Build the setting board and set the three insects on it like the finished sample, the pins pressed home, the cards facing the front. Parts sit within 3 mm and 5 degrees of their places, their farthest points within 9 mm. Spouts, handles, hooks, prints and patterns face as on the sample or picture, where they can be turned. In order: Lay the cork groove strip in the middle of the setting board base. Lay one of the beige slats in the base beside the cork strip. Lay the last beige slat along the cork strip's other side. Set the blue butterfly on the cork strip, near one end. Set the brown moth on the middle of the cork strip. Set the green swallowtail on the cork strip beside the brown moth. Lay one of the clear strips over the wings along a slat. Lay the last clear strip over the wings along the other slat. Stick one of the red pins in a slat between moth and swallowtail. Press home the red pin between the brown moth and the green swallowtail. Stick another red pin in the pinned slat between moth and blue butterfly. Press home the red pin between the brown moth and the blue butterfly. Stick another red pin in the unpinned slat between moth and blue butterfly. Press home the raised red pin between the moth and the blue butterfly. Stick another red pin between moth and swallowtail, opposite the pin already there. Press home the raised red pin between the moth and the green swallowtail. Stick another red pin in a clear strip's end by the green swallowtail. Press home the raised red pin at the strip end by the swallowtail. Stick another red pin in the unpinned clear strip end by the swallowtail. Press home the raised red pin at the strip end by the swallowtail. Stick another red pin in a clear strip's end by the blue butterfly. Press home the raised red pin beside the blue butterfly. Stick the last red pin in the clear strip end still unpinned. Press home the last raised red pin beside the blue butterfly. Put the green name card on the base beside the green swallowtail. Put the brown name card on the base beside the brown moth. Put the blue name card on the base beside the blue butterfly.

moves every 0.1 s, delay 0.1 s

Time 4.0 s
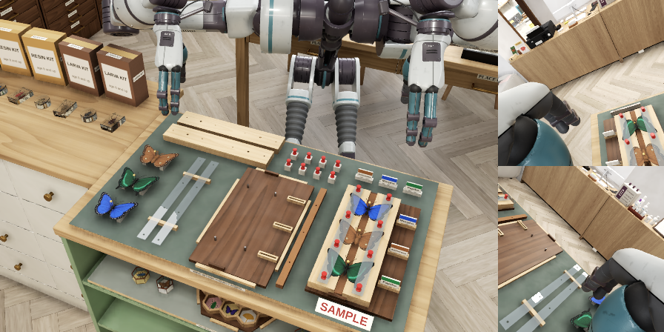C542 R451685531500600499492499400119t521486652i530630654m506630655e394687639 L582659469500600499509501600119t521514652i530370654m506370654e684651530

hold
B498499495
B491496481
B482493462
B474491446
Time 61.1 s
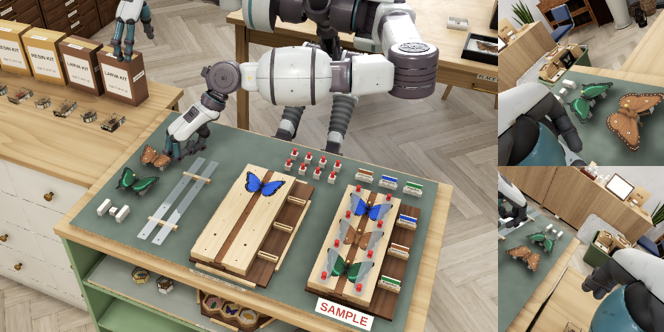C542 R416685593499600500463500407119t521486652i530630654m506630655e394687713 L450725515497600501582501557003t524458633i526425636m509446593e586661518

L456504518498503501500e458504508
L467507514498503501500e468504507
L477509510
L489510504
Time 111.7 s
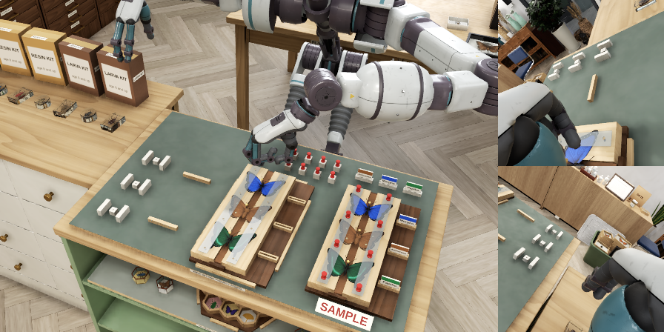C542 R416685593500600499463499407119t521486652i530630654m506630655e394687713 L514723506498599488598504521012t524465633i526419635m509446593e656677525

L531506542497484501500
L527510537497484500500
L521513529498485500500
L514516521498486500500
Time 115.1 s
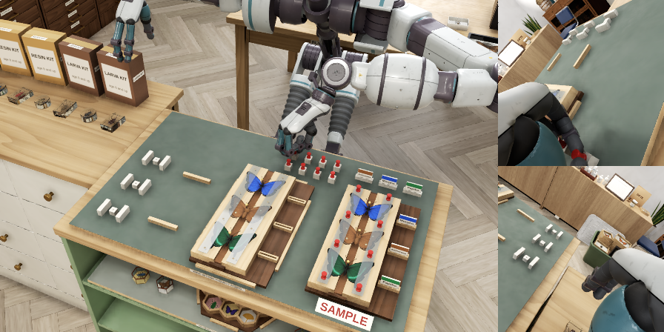C542 R416685593500600500463499407119t521486652i530630654m506630655e394687712 L530736527502598481584509553000t525456632i527430635m508446587e665681530

L498478498500499500500m500500496
L496475495500498500500t500495499m500500496
L493477490500497500500m500500496e491487496
L489480484500496500500e486485494
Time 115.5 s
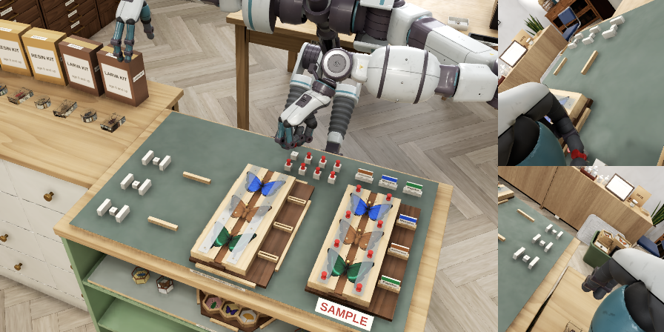C542 R416685593500600500463499407119t521486652i530630654m506630655e394687712 L529727526502598481583509555000t524456633i527430635m508446582e663677529

L484484478500496500500i501505498m500499497
L480487472500496500500
L476489466500496500500
L473492461499495500500e471496487
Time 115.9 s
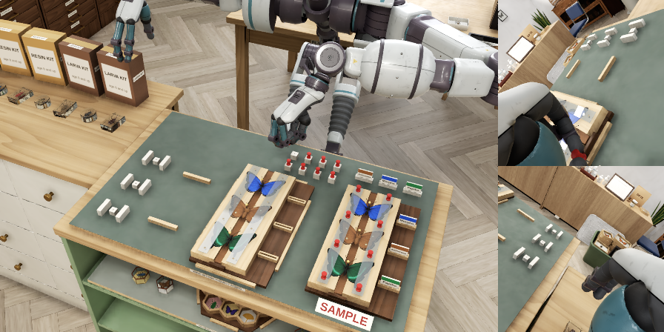C542 R416685593500600500463500407119t521486652i530630654m506630655e394687713 L522720516503598482580508559000t524456633i528430635m508445579e655674525

L470496457499495500500e468495487
L468497455499496500500e468496488
L467499454499496501500e465500488
L467500454499496501500e466500489
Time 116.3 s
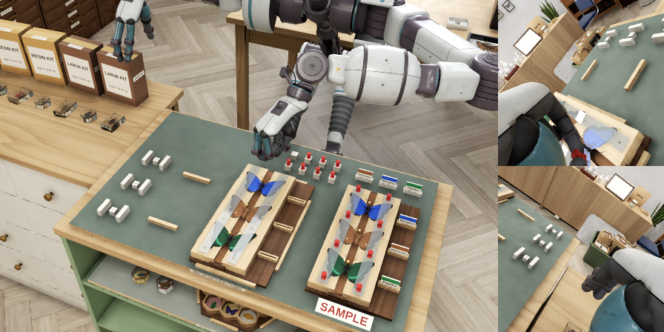C542 R416685593499600500463500407119t521486652i530630654m506630655e394686713 L509718499505598482576508564000t524456633i528430635m508445579e641672520

L468503454499496500500e463504489
L467498453498496501500e462501491
L467503454499496501500e462503492
L468503454499496501500e463501494
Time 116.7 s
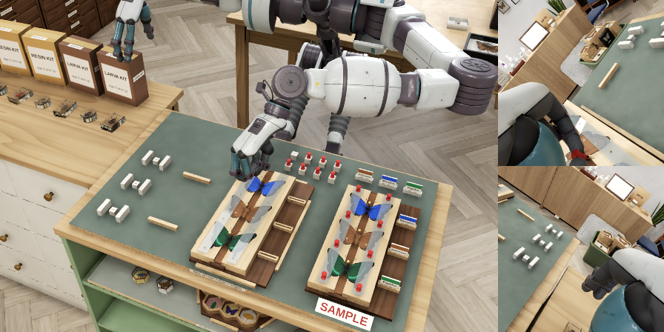C542 R416685592499600500463500407119t521486652i530630654m506630655e394687713 L496719480506598482572508569000t524456633i528430635m508445579e625673516

L472508459498496501500e463505494
L475510465498496501500e469507496
L482513474498496501500e476508497
L488512482498497501500
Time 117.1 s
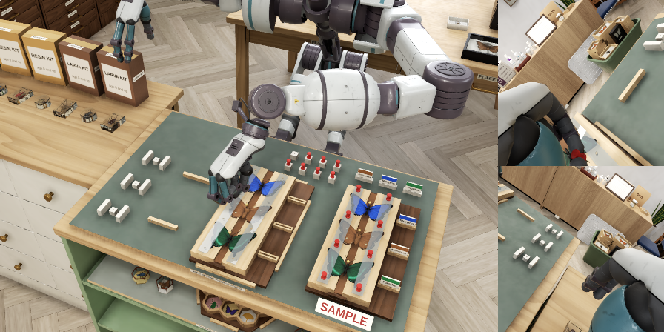C542 R416685592500600500463500407119t521486652i530630654m506630655e394687713 L484721465507598483568508573000t524456633i528430635m508445579e612674514

L495515492499498500500
L498512497
L500507500
hold
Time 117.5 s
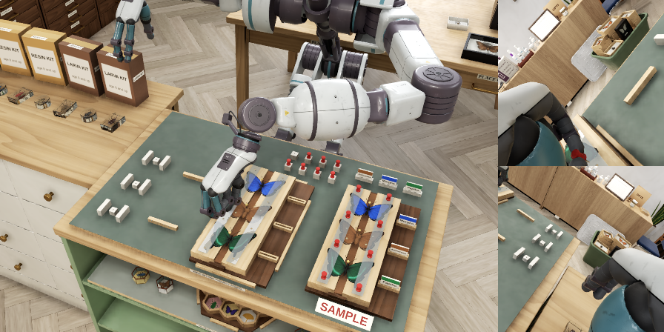C542 R416685593500600500463499407119t521486652i530630654m506630655e394687713 L482726461507598482566509574000t524456633i528430635m508445579e610677514

hold
hold
L500502500500500501500
L501504500500500502500
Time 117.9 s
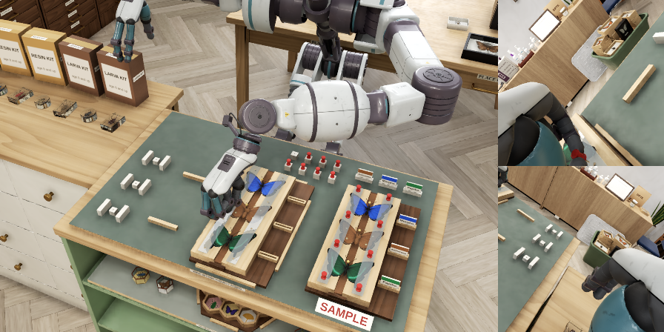C542 R416685593500600500463499407119t521486652i530630654m506630655e394687713 L482727462506598482566510574000t524456633i528430635m508445579e610677514

L501505500
L500504500500500501500
L500504500
L500505500t502495498i500504499
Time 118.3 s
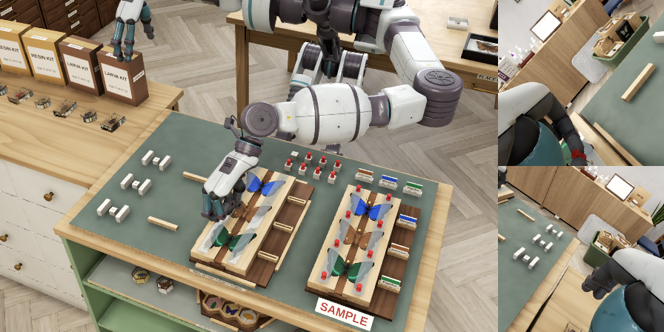C542 R416685593500600500463499407119t521486652i530630654m506630655e394687713 L482729461505598482566511574000t524456633i528430635m508445579e611679514

L500505500
L500505500
L500506500
L500506500
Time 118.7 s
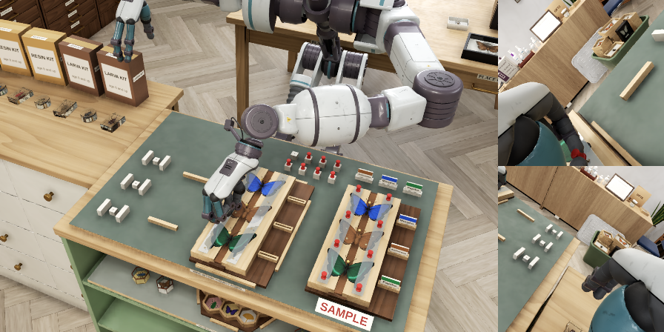C542 R416685593500600500463499407119t521486652i530630654m506630655e394687713 L482730461505598482566511574000t525455632i527430635m508445579e611680514

hold
L500503500
hold
hold
L500502500t500498499i500502499
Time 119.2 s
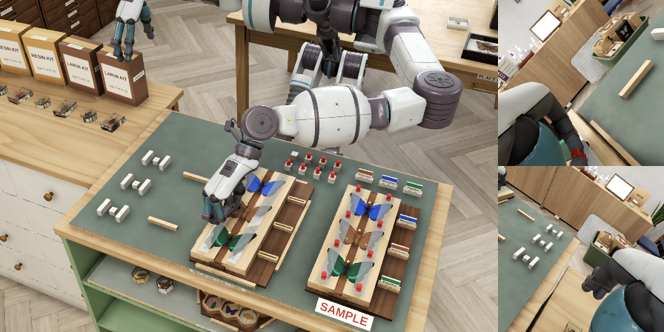C542 R416685593500600500463499407119t521486652i530630654m506630655e394687713 L482731461504598482566511574000t525455632i527430635m508445579e611680514

L500501500t500500501i500501500
Lt500501500i500499500
Lt500501500
Lt500501500i500499500
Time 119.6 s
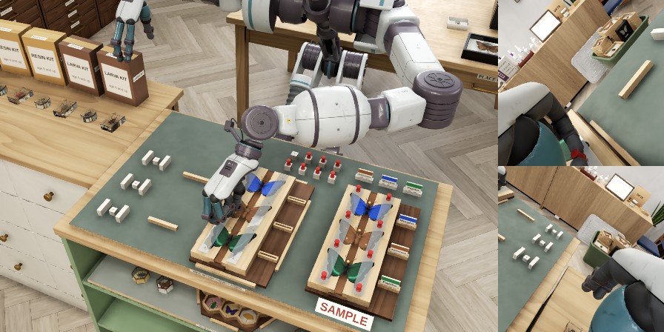C542 R416685593500600500463499407119t521486652i530630654m506630655e394687713 L482731462505598482566511574000t524457633i527429636m508445579e611680514

L500499500t500502500i500499500
L500494500t500506501i499494500m500500501
L500489500501500500500t500505500i499493500m500501506e501491501
L502486500504500499500t500503500i499495500m500500507
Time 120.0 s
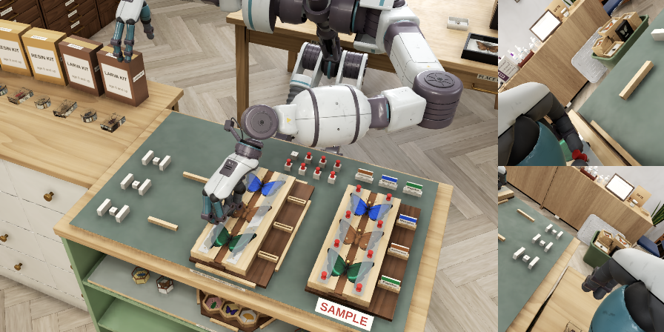C542 R416685592500600500463500407119t521486652i530630654m506630655e394687713 L482729461505598482566510574006t524461633i526424635m508445580e611679514

L503486501507500498500m500500507
L506491504511500498500m500500507
L509496506513500498500m500500507
L509500506512500498500m500501505
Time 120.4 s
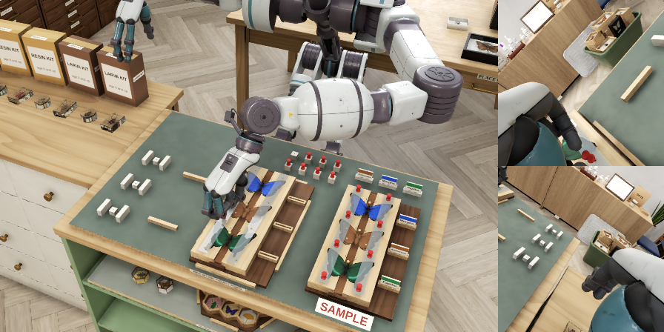C542 R416685593500600500463500407119t521486652i530630654m506630655e394687713 L485725464507600495566499575007t524462633i526422636m508445590e611677514

L507503505508500498500m500500503
L503506503504500499500
L501507501
L500509499
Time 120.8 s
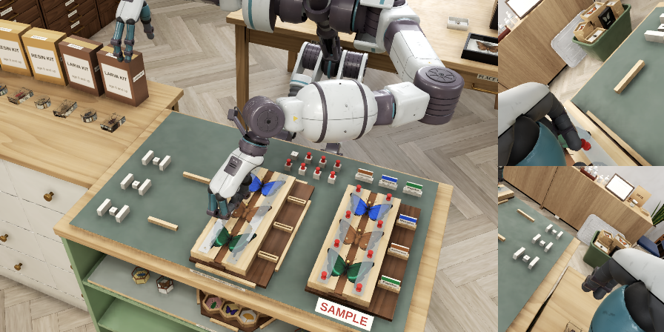C542 R416685593500600500463499407119t521486652i530630654m506630655e394687713 L487726465509600503566492575007t524462633i526423635m508446593e611678514

L500512499
L500512499
L500511500e500499500
L500509500e500498500
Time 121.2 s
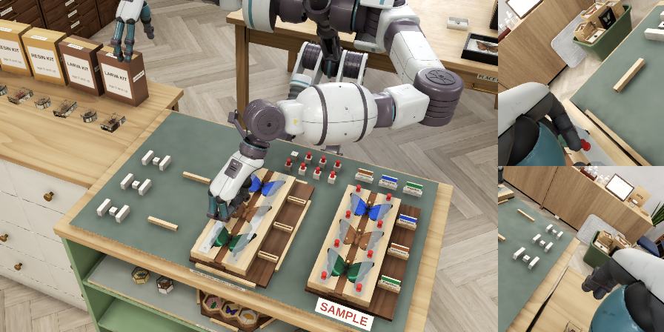C542 R416685593500600500463499407119t521486652i530630654m506630655e394687713 L486728465508600502566493575007t524462633i527423634m509446593e611678514

Li499498503e499500500
hold
hold
L500502501i499497503
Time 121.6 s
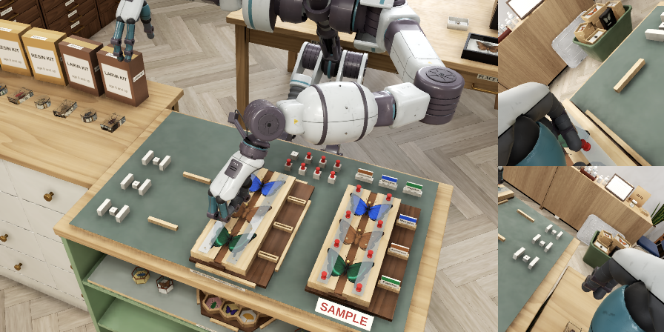C542 R416685593500600500463499407119t521486652i530630654m506630655e394687713 L486728465508600502566493575007t524461633i527424634m509446593e611678514

L501496502501501498500
L505492506500502499500i499497503
L511491512498503500500
L520491522497504500500i500501499
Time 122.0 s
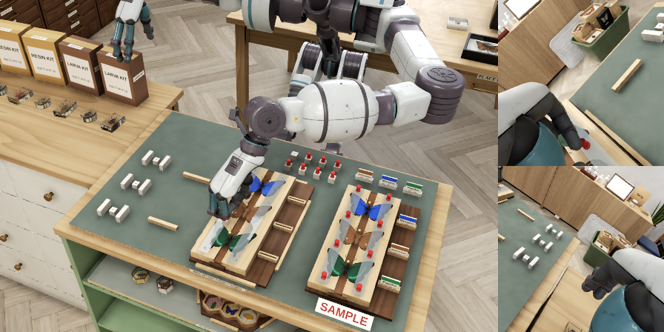C542 R416685592500600500463500407119t521486652i530630654m506630655e394687713 L488725467509600501568493573008t524461633i526420638m508445593e614677514

L527493530497505500500
L533495537497505501500e545497507
L537498541497505501500i500501499e547498509
L539499544497504500500e547499511
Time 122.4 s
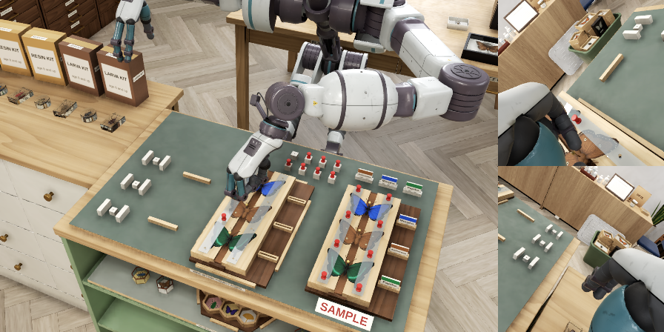C542 R416685592500600500463499407119t521486652i530630654m506630655e394687713 L501723481507600495573498569008t524462633i526422636m508445593e631676517

L539499544497504500500e546499513
L538499544498505500500e546498515
L538501544498505500500e544501516
L539502544498505500500e543504518
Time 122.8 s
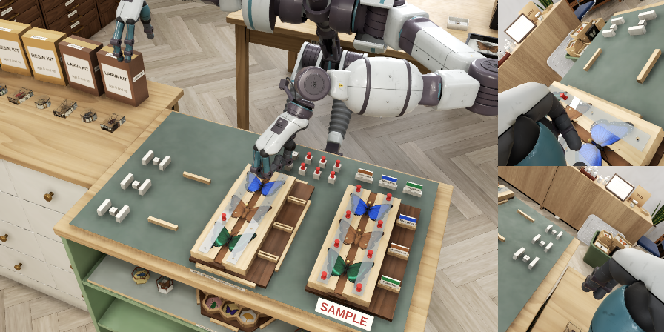C542 R416685593500600499463499407119t521486652i530630654m506630655e394687713 L517723498506599489577502564008t524462633i526422636m508445593e650676523

L539504543497505501500e544503521
L537505541497505501500
L535509540498505500500
L529512533498505500500
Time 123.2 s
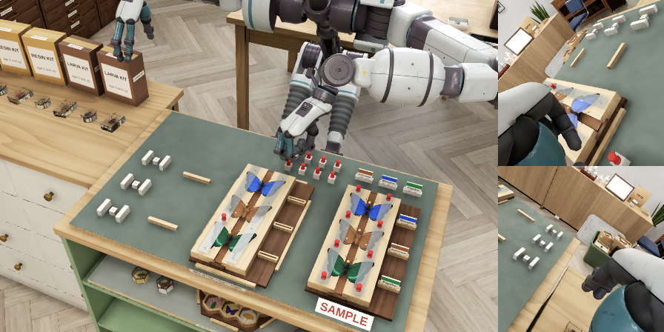C542 R416685593500600499463499407119t521486652i530630654m506630655e394687713 L532725515504599484581506558007t524462633i526422636m508445593e667678531

L522514525498504500500
L514518516498503500500
L508520510499503500500e512507508
L504519505e505505504
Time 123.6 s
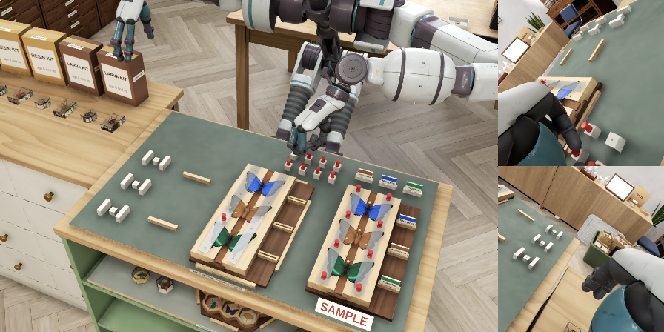C542 R416685593500600500463499407119t521486652i530630654m506630655e394687713 L539732523502598481584509554007t524462633i526422636m508445593e675682536

L502514501
L500508500500500500500
hold
hold
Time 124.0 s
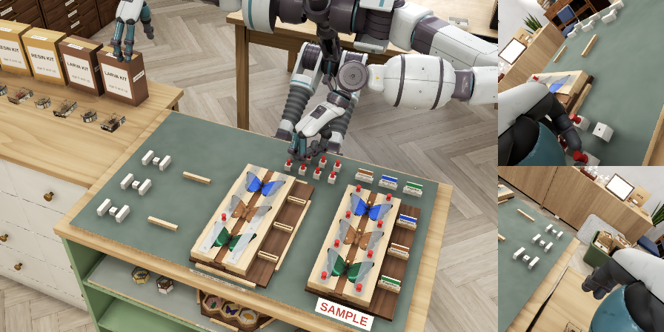C542 R416685593500600500463499407119t521486652i530630654m506630655e394687713 L539736523502598481584509553007t524462633i526422636m508445593e676683537

hold
Lt500497501i501504500
Lt500496501i501505500
Lt500496500i501505500
Lt500496500i500505500
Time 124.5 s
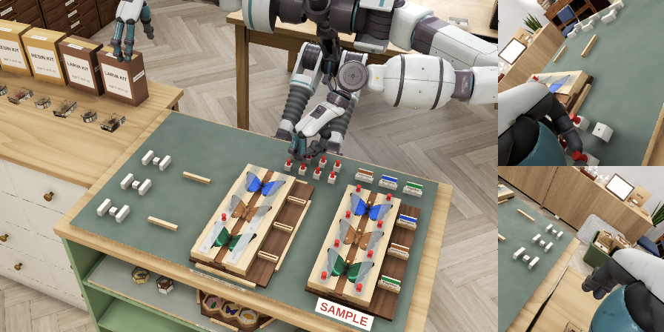C542 R416685593500600500463499407119t521486652i530630654m506630655e394687713 L539736523502598481584509553002t524458634i527426636m508445593e676683537

Lt500497500i500505500
Lt500502500i500501500
Lt500500498i500502498m500500499
L500501500t501497497i501503497m500500496
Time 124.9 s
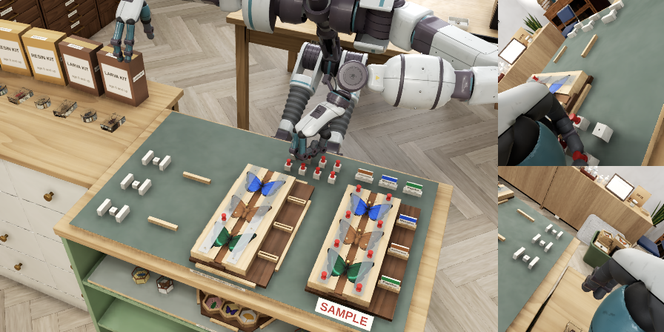C542 R416685593500600500463499407119t521486652i530630654m506630655e394687713 L539736523502598481584509553001t524459634i527429636m509445593e676683537

Lt501495497i501504497
Lm500500496
Lt500495499i500504499m500500496
Lm500500496
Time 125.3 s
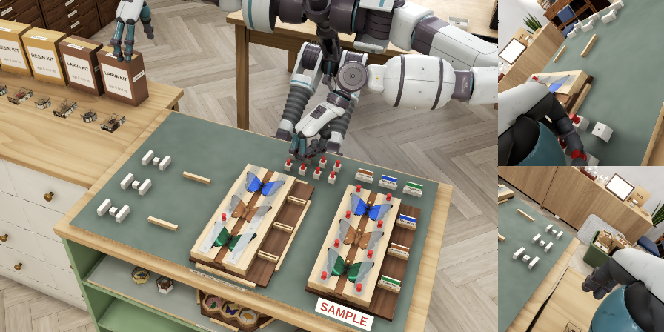C542 R416685593500600500463499407119t521486652i530630654m506630655e394687713 L539736523502598481584509553000t524457632i527430634m509445588e676683537

L500495500m500500496
L500488500i501505498m500500496
L499481499500499500500t501495499m500500496
L496477497500498500500m500500496
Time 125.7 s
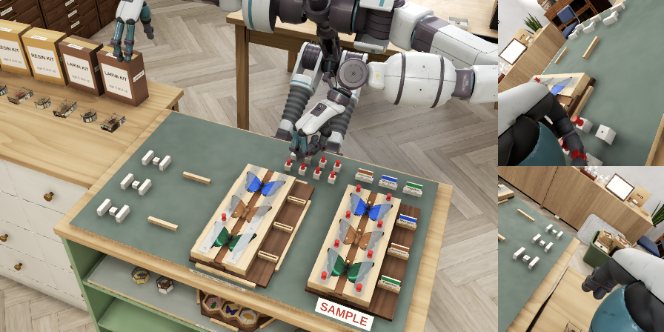C542 R416685593500600500463499407119t521486652i530630654m506630655e394687713 L539732523502598481584509553000t524456633i527430635m509445582e676682537

L491477493500497500500
L486479488500496500500t501495498m500499497e483487489
L479482482500495500500e474488484
L474486478500494500500e469491481
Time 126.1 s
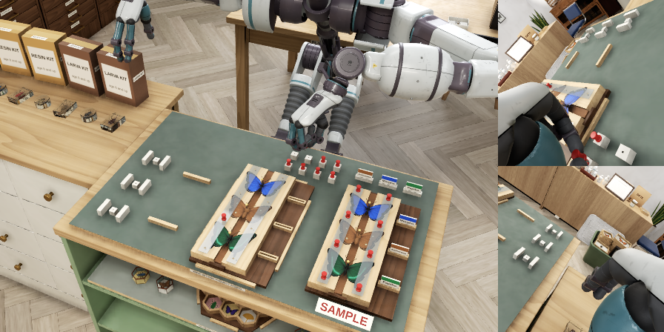C542 R416685593499600500463499407119t521486652i530630654m506630655e394687713 L534723518503598481581509558000t524456633i527430635m509444579e669677532

L468491474500494500500e464494479
L463491469499495500500e459494479
L459494466499495500500e456495479
L458498464499495500500e455496481
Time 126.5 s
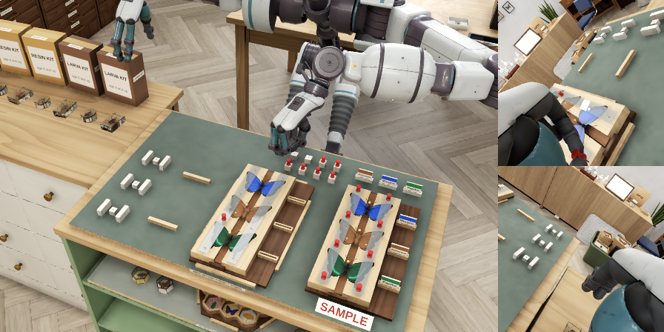C542 R416685593499600500463500407119t521486652i530630654m506630655e394687713 L519719507505598482576508564000t524456633i527430635m509444578e653675524

L457501463499494501500e455498483
L457502463499494501500
L459505465499495501500
L462506468499495501500
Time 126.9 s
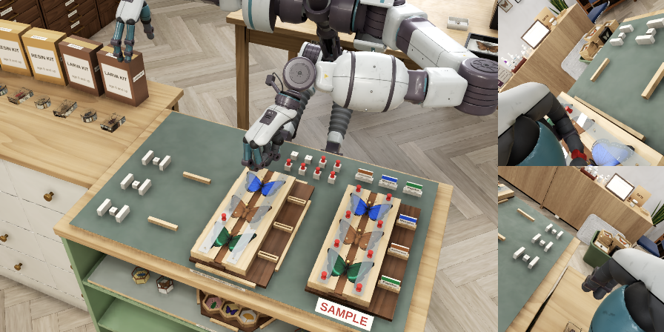C542 R416685593499600500463500407119t521486652i530630654m506630655e394687713 L502720492506598482571508570000t524456633i527430635m509444578e634675518

L470509475499495501500e468502493
L479511482498496501500
L488512489498497501500
L495513496
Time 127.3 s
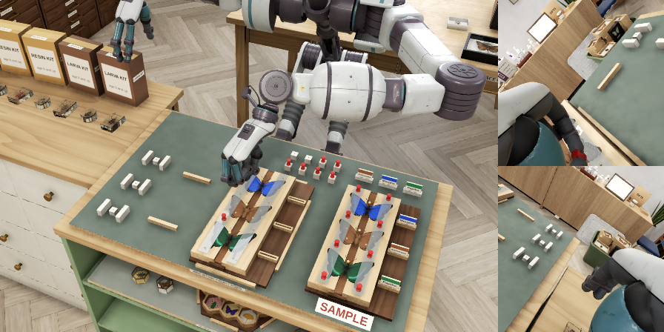C542 R416685593500600500463500407119t521486652i530630654m506630655e394687713 L492724484507598482567509574000t524456633i527430635m509444578e623676515

L499510498
hold
hold
hold
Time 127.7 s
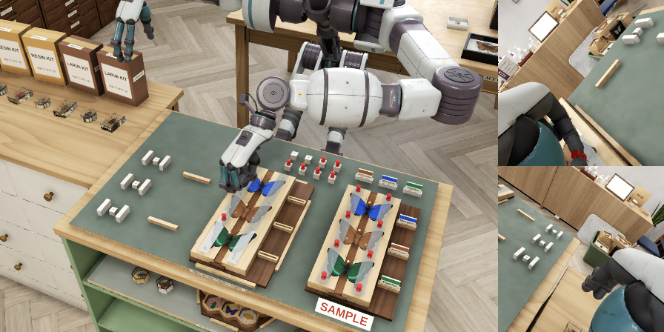C542 R416685592500600500463500407119t521486652i530630654m506630655e394687713 L492727484506598481566510574000t524456633i527430635m509444578e622678515

hold
L501501501501500500500
L501503501
L501504501502500500500
L501504501
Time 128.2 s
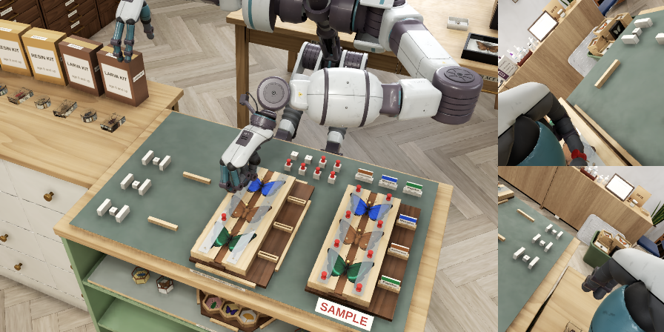C542 R416685593500600500463499407119t521486652i530630654m506630655e394687713 L492727484506598482566509574000t524456633i527430635m509444578e623678515

L501504500
L501504500
L500505500
L500506500
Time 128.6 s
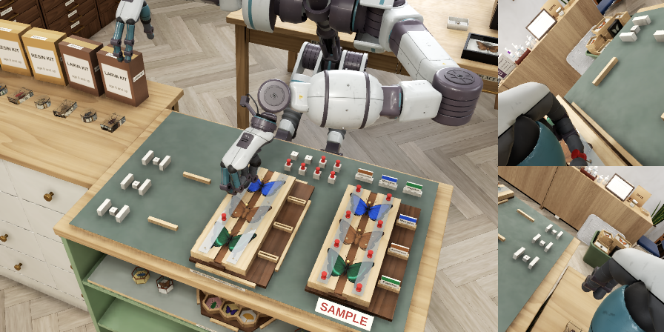C542 R416685593500600500463499407119t521486652i530630654m506630655e394687713 L492729484506598483566508574000t524456633i527430635m509444578e623679515

L500506500
L500506500
L500506500
hold
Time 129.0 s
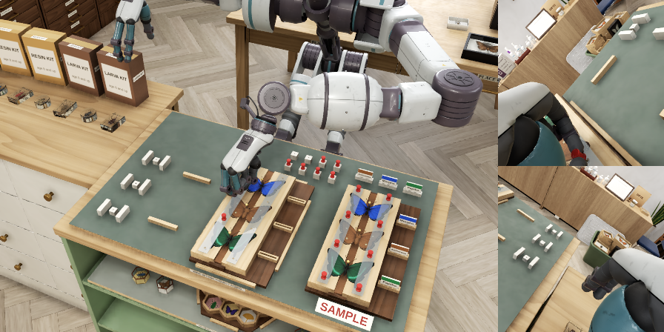C542 R416685593500600500463499407119t521486652i530630654m506630655e394687713 L492731484506598483566509574000t524455632i527430635m509444578e623680515

L501503500500500499500
hold
hold
L500501501t500498499i500503499
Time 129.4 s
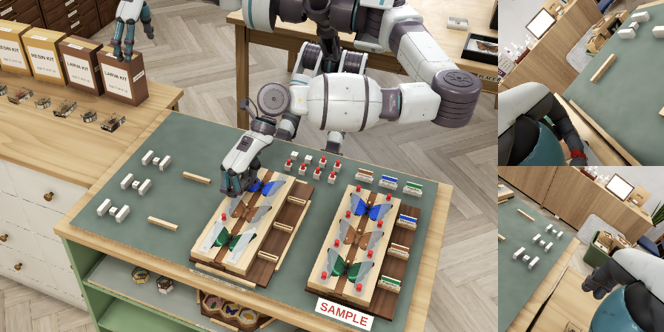C542 R416685593500600500463499407119t521486652i530630654m506630655e394687713 L492731484506598483566508575000t524455632i527430635m509444578e623680515

L501500501t501500500i500501500
Lt500501500i500499500
hold
Lt500501500i500499500
